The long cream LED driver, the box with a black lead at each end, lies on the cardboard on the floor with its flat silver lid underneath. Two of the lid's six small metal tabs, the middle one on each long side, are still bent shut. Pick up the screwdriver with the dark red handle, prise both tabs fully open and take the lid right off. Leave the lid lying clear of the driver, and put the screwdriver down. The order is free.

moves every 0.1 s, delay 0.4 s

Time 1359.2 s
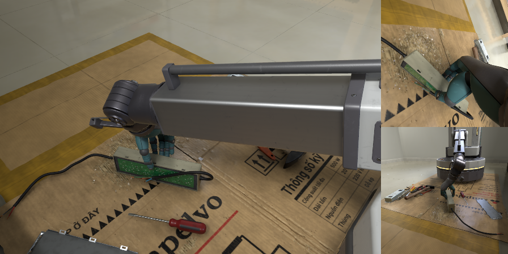C543 R473640377512597477525519595033t516521622i521569623m504568623r488567620l473565608e485580351

R497503488515501497500
R497504488515500496500
R497505488515500496500
R497506488515501496500t500527491m500490496r501496499
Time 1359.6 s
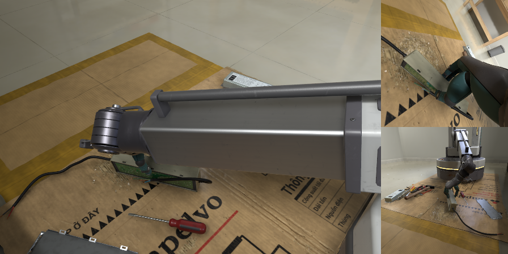C543 R472640373517598499525496597033t516521622i521569623m504568623r487566620l473565608e482584338

R497507488515501496500
R498508489515500497500
R498509490515500497500
R498510490515500497500
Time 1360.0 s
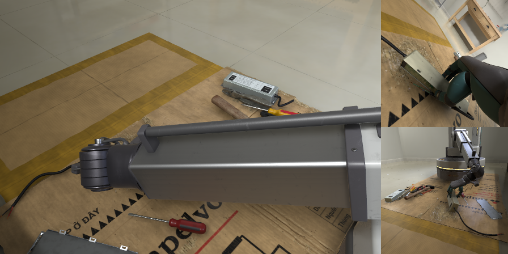C543 R471640370523595521524474593033t516521622i521569623m504568623r487566619l473565608e479591326

R498511490515501496500
R498512490514501496500
R499512493512500497500
R500511495509500498500
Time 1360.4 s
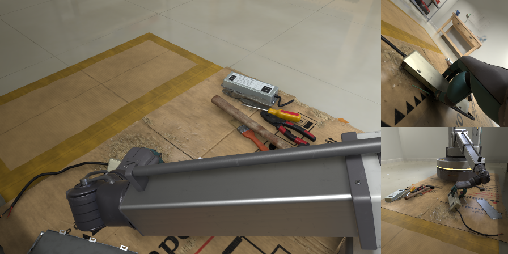C543 R470641366528587541522453585032t516521622i521569623m504568622r488566619l473565608e475601316

R501509498506500499500
R501509499504500500500
hold
hold
